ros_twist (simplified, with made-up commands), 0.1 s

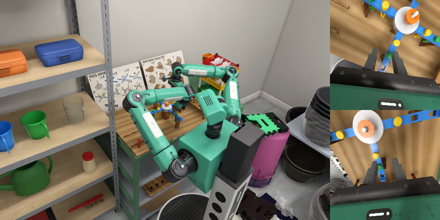R 549 -255 176, 1 0 -100, 98 -19 1, 34. L 429 -138 161, 43 -1 -90, 13 -99 7, 34. Base. Camera -418 921 1166, 53 -60 -60, -71 -70 7

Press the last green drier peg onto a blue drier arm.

right_twist: {linear: {x: 0.038, y: 0.219, z: 0.031}, angular: {x: 0.00, y: 0.00, z: 0.00}}
right_gripper: {position: 0.034}
left_twist: {linear: {x: 0.006, y: 0.204, z: -0.029}, angular: {x: -0.48, y: 0.29, z: 1.14}}
left_gripper: {position: 0.034}
cmd_vel: {linear: {x: 0.000, y: 0.000}, angular: {z: 0.00}}
